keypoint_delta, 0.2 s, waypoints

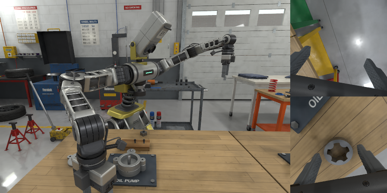R -131 374 338, 0 100 0, 83 0 -55, 74. L 506 128 1015, 0 100 0, 55 0 83, 110. Base. Camera 404, 0 26 97, 100 1 0

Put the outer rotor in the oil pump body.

R500504499496501502504501498 L500500500 B500500500
